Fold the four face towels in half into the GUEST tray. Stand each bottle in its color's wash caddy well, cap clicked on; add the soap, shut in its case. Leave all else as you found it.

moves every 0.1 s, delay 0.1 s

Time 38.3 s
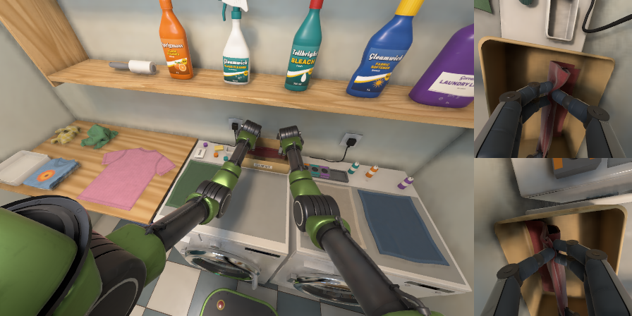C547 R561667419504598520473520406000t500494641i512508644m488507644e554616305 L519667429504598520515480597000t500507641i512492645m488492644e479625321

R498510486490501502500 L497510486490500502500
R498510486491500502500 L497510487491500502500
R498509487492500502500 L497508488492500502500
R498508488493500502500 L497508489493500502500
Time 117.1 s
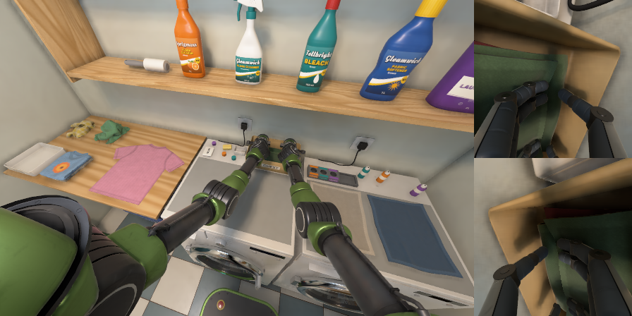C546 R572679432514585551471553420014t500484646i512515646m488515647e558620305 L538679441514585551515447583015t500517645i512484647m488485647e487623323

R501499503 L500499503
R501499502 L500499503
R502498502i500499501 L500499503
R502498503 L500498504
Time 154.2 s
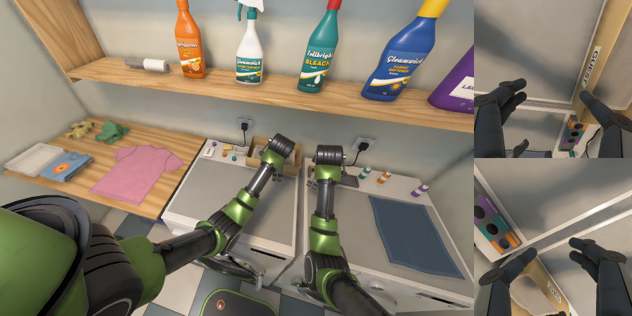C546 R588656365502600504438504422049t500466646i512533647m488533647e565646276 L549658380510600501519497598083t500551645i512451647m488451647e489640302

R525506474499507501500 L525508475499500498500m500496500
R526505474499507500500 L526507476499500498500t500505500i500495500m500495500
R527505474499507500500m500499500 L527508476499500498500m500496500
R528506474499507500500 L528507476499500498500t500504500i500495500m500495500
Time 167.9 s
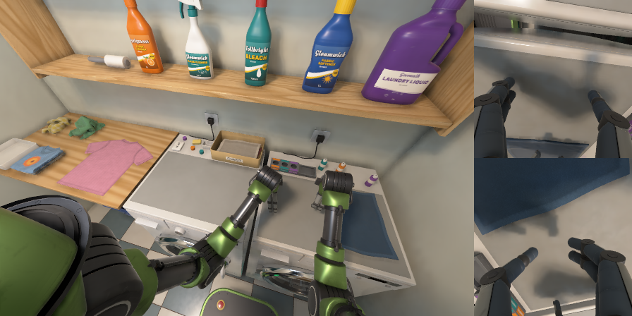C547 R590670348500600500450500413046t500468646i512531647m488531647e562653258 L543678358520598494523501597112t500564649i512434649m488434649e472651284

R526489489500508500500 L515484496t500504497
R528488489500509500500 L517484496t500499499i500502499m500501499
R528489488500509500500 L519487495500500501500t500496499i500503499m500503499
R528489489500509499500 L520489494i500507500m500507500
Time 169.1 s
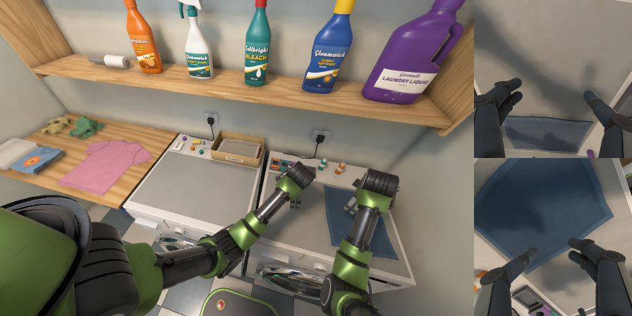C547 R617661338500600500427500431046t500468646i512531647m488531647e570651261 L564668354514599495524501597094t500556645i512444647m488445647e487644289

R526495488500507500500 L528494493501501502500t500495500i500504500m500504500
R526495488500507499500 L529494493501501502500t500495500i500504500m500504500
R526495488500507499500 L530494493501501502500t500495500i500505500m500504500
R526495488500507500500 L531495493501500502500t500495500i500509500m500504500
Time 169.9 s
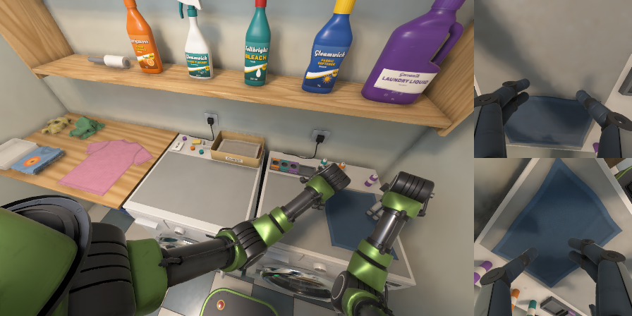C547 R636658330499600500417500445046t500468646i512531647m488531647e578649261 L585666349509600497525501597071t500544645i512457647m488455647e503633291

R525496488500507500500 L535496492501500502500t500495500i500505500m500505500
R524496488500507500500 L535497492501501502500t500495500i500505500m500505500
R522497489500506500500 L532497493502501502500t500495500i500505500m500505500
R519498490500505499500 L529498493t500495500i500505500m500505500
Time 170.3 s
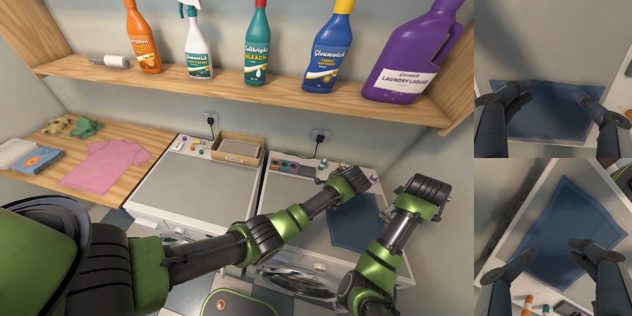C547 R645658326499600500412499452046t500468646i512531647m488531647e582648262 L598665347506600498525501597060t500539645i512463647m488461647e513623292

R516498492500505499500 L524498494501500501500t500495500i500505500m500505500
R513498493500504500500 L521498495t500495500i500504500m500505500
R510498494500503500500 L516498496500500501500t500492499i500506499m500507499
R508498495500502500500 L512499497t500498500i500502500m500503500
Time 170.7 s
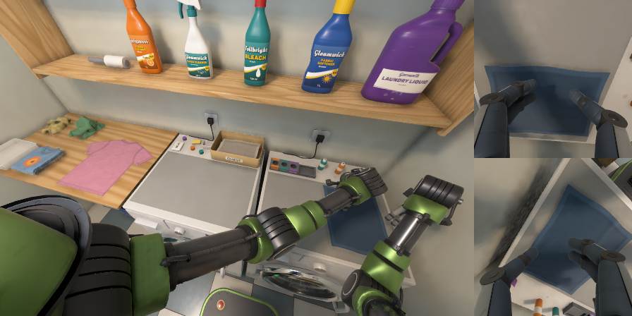C547 R651657323499600500410500457046t500468646i512531647m488531647e585646262 L607665345504600499526500597047t500532645i512468647m488468647e522610292

hold
L502499498
R499499499
hold
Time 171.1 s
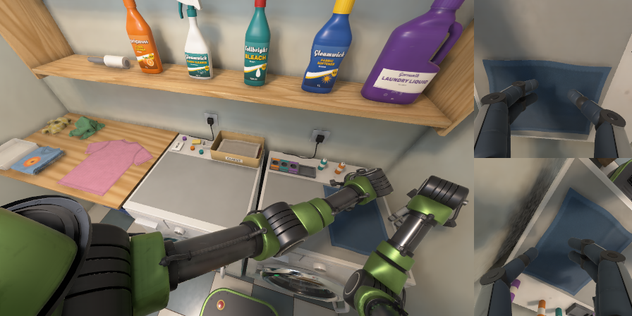C547 R653657322499600500409500458046t500468646i512531647m488531647e586646262 L609665345503600499526500597045t500531645i512469647m488469647e524606292

hold
hold
hold
L497498499
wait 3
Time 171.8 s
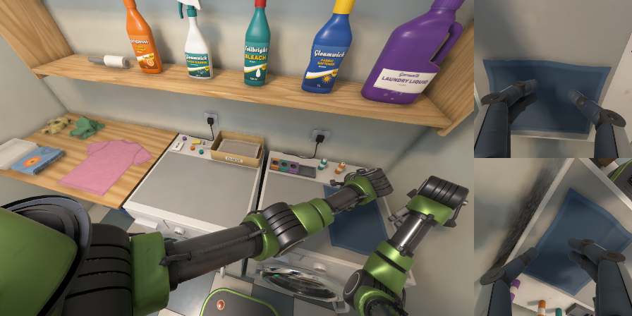C547 R653657322500600500409500458046t500468646i512531647m488531647e586646262 L609664345503600499526500597045t500532645i512469647m488469647e524607292

L498499499
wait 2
R499504499e501504501 L498504499e501503501
R499512499e501513501 L498512499e501511501
R499522499e500521501 L498522499e501519501
R499526500e500525500 L498526500e501522501
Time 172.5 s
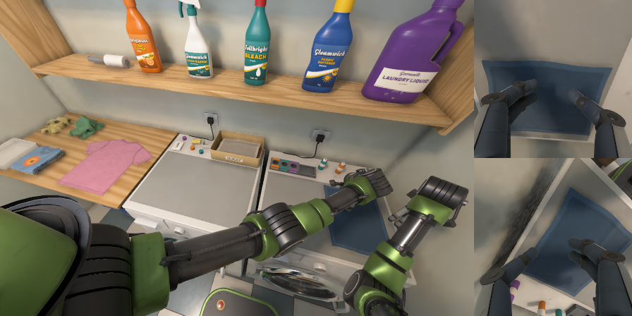C547 R656662321500600500409500459046t500468646i512531647m488531647e588652261 L612669344503600499526500596045t500532645i512469647m488469647e526613292

R499527500e500526500 L499526500e501523501
R498522500e501524502 L499521499e501522501
R498513499e501516502 L498513499e501515500
hold
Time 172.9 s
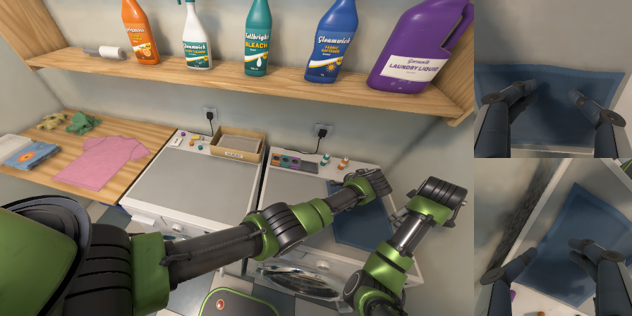C547 R654659321499600500409500458046t500468646i512531647m488531647e587648260 L611666343503600499526500597045t500532645i512469647m488469647e525609291

L498500499
hold
hold
hold
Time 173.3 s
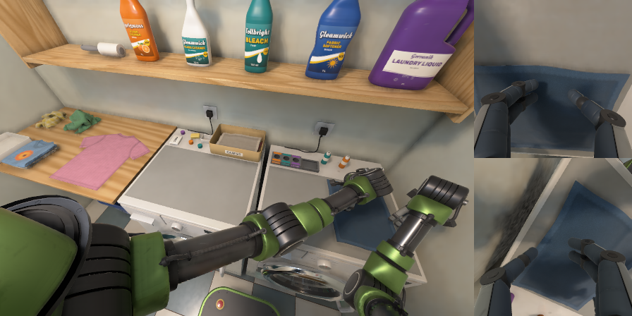C547 R654660319500600500409500458046t500468646i512531647m488531647e587649259 L610668342503600499526500597045t500532645i512469647m488469647e525610290

L498500499
L498502499
L498504499501500500500
L498505499
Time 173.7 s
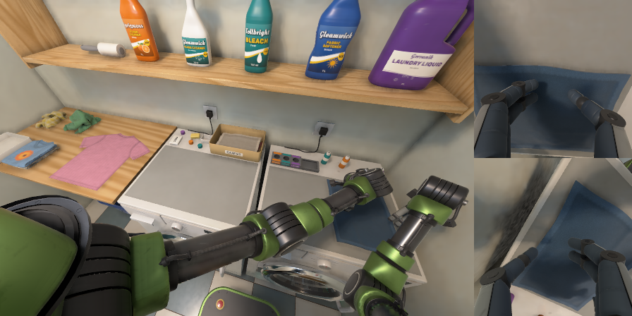C547 R654660319500600500409500458046t500468646i512531647m488531647e587649259 L610668342503600499526500597045t500532645i512469647m488469647e525610290

L498506499
L499506499
L499506499
L499506499
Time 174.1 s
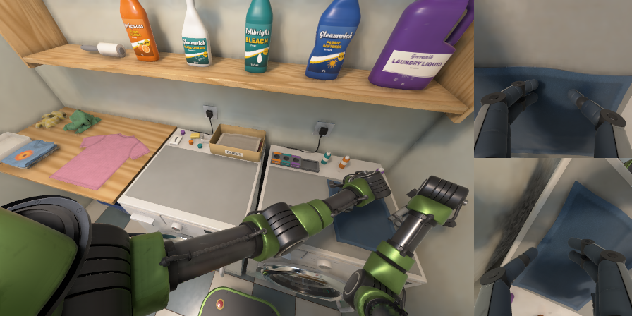C547 R654660319500600500409500458046t500468646i512531647m488531647e587649259 L610671342503600500526500597045t500532645i512469647m488469647e525610290

L498507499
L498506499
L498505499
L498503499
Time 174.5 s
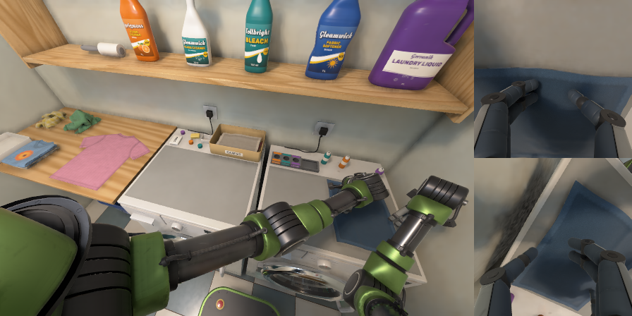C547 R654660319500600500409500458046t500468646i512531647m488531647e587649259 L611673342503600500526500597045t500532645i512469647m488469647e525609290

hold
L498502499
hold
Lt500501500
hold
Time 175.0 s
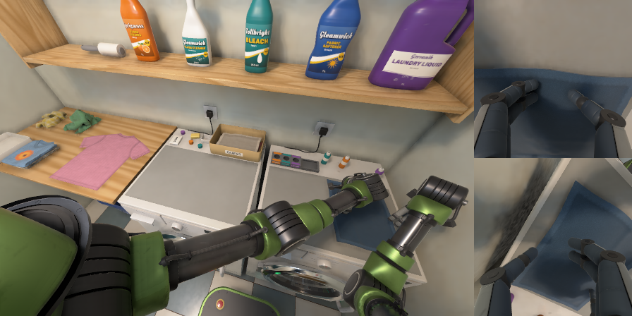C547 R654660320500600500409500458046t500468646i512531647m488531647e587649259 L611673342503600499526500597046t500532645i512469647m488469647e526608290

Lt500499500m500501500
Lt500493499i500505499m500506499
Lt500485496i500511497m500512497
Lt500480494i500516496m500516496
Lt500480493i500518496m500517496
Lt500487496
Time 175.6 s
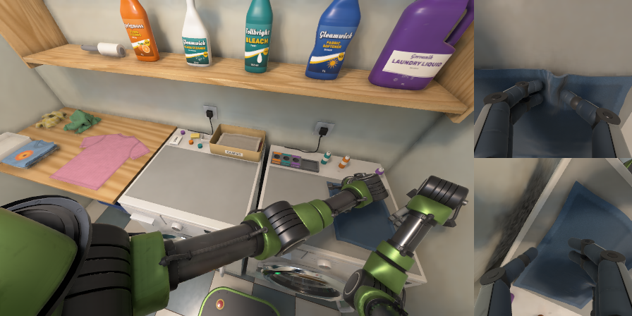C547 R654660320500600500409500458046t500468646i512531647m488531647e587649259 L611674342503600499526500597015t500514640i512481644m488482644e526609290

Lt500496500i500507499m500506499
Lt500502503i500502501m500501501
Lt500504504i500500502
Lt500505503i500498502m500498502
Lt500508504i500494503m500494503
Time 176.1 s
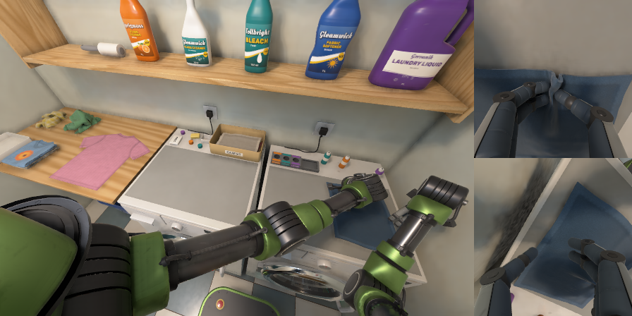C547 R654660320500600500409500458046t500468646i512531647m488531647e587649259 L611674342503600500526500597008t500512642i512486644m488487644e525609290

Lt500509503i500494503m500493503
Lt500504503i500497503m500497503
Lt500496499i500501500m500502500
Lt500487495i500507497m500509497
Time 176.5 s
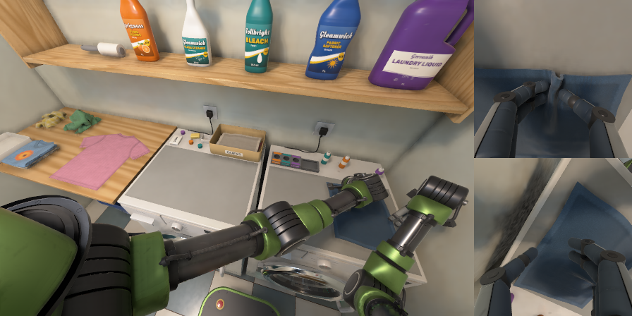C547 R654660320500600500409500458046t500468646i512531647m488531647e587649259 L611674342503600500526499597016t500517645i512485646m488484646e525609290

Lt500483493i500511496m500513495
Lt500485493i500512496m500513495
Lt500481490i500517493m500517493
Lt500478487i500520491m500520491
Li500520490m500520490
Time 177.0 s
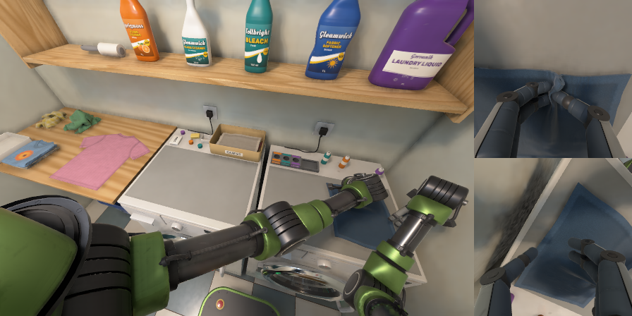C547 R654660320500600500409500458046t500468646i512531647m488531647e587649259 L611674342503600499526500597000t500506641i512490644m488491644e525609290

Lt500478486m500520490
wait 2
L497499500
R498499500 L496498500
R497498500 L495497500
R496498500 L495496500
R495498501500499499500 L494495500
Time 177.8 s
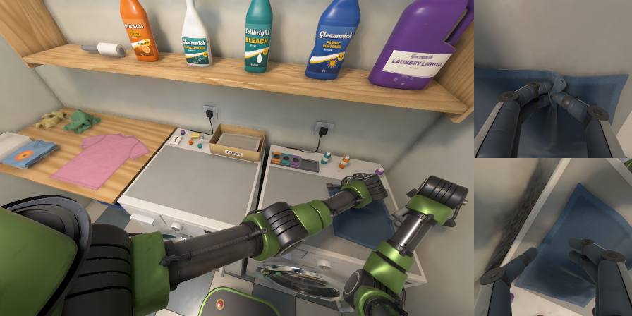C547 R653660320500600500409500458046t500468646i512531647m488531647e586649259 L610673342503600499526500597000t500506641i512491644m488491644e524611290

R494498501 L493494500
R492497502 L492493501
R491497502500498500500 L490493501
R488498503 L489494502
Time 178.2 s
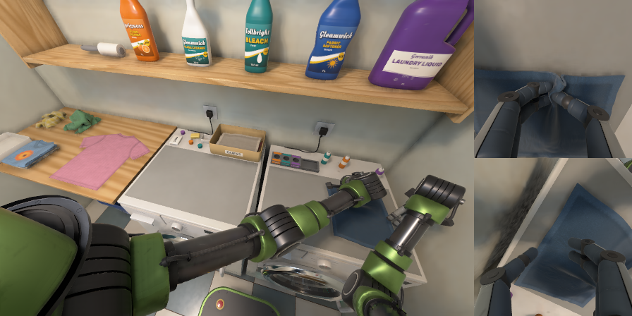C547 R652660320500600500409500458046t500468646i512531647m488531647e586650259 L608672343503600499526500597000t500506641i512491644m488491644e523613289

R487499504500497500500 L487495503
R484499505500496500500 L485497503
R481499506500494500500 L484497503
R478499508500494500500 L483498503
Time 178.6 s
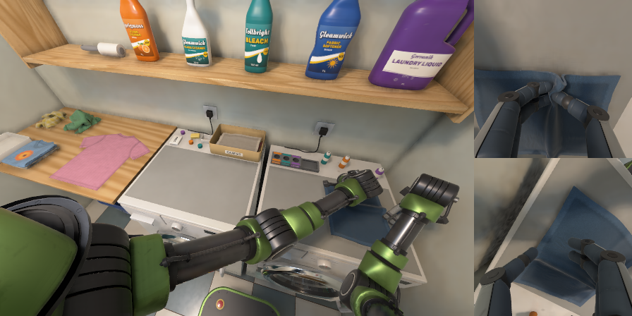C547 R648660322500600500411500455046t500468646i512531647m488531647e584650259 L605671344503600500526499597000t500506641i512491644m488491644e520618289

R476499509500494500500 L483498503
R474499510500494500500 L482499503500499501500
R471499510500493500500 L481499504
R469499511500493500500 L480498504
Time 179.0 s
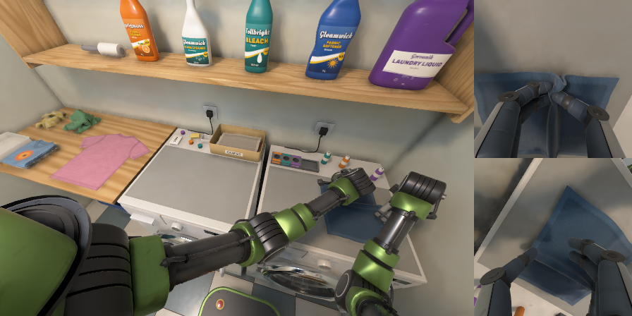C547 R641660325500600500414500448046t500468646i512531647m488531647e581651259 L599670345503600500526500597000t500506641i512491644m488491644e516623289

R468499512500493500500 L479498505
R467498513500494500500 L478498504
R467499512500494500500 L477499505
R467499512500494500500 L476499505
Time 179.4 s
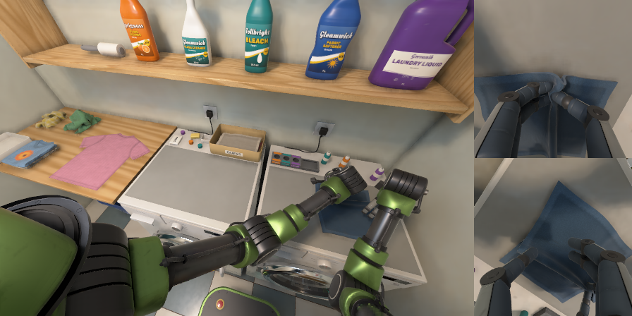C547 R629660330501600500419500441046t500468646i512531647m488531647e576653259 L592670347503600500525500597000t500506641i512491644m488491644e510630289

R467499512500493500500 L476499505
R467499512500493500500 L475498505501500501500
R468499512500493501500 L474499505
R469499511501493501500 L473499506
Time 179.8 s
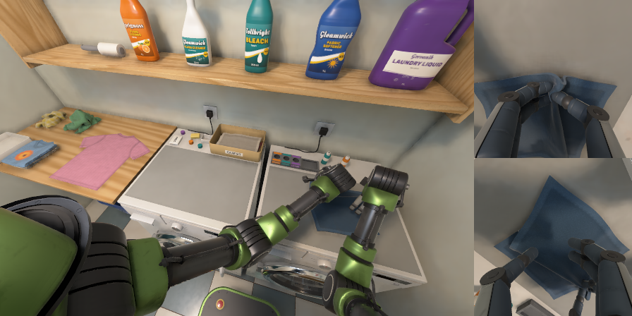C547 R619660334501600500424500435046t500468646i512531647m488531647e573653260 L585670349502600500525500597000t500506641i512491644m488491644e506634289

R470499510501493500500 L472499506500499501500
R470499510500493500500 L471499506
R471499510500493500500 L471498506
R471499510500492500500 L469499506
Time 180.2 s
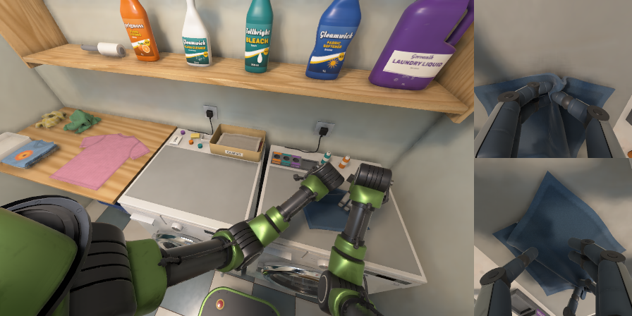C547 R609660338501600500429500429046t500468646i512531647m488531647e569654260 L576670351501600500525499597000t500506641i512491644m488491644e501638289

R471500510500492500500 L469499506
R470500509500492500500 L468499507
R470500510500492500500 L467499507
R470500510500492500500 L466499508
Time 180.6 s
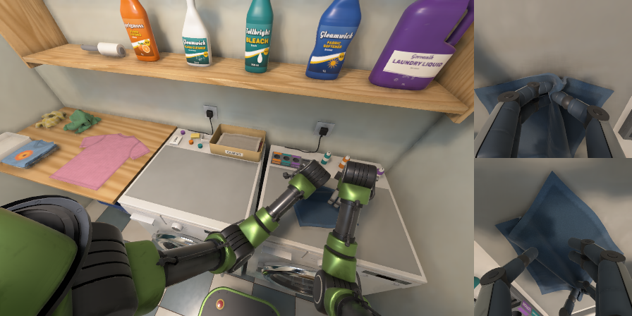C547 R599660341501600500436500423046t500468646i512531647m488531647e566654261 L566670353501600500524499597000t500506641i512491644m488491644e494643288

R471500510500492500500 L465500507500499501500
R471499509500492501500 L464499508
R472499509501492501500 L464499508
R473499508501493500500 L465499508
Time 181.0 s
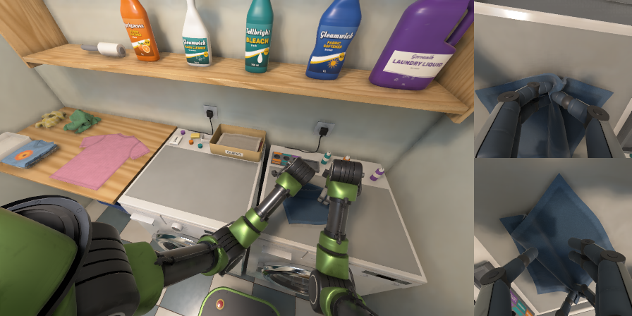C547 R588660345500600500445500416046t500468646i512531647m488531647e563654262 L553670357501600500524500597000t500506641i512491644m488491644e486648288

R475500508500494500500 L468499506
R478500507500495500500 L471499506500500501500
R481500506500495500500 L474499505
R483500505500495500500 L477500505
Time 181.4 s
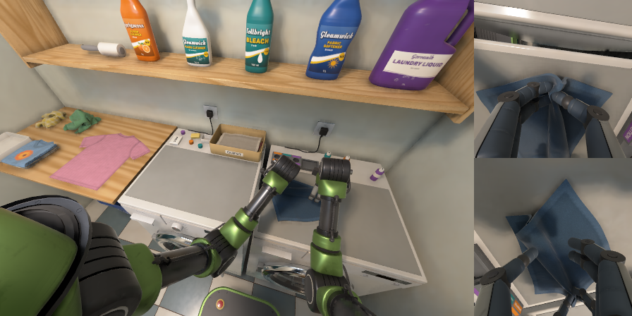C547 R581660348500600500451500413046t500468646i512531647m488531647e561654263 L543669359501600500524500597000t500506641i512491644m488491644e482650287

R486499504500496500500 L480500503
R489499503500497500500 L484499503
R491499502 L488499502
hold
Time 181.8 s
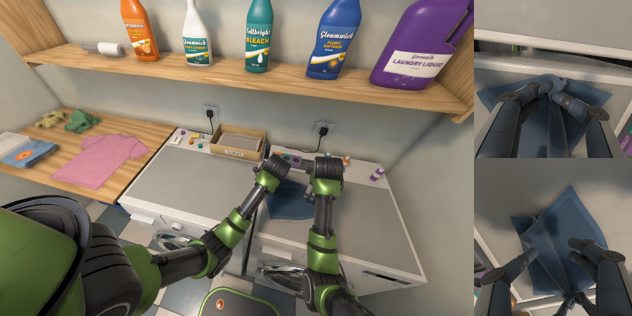C547 R576660350501600500455500411046t500468646i512531647m488531647e559654264 L536670361500600500524500597000t500506641i512491644m488491644e479651287

R497499500500499500500 L496499500
hold
hold
hold
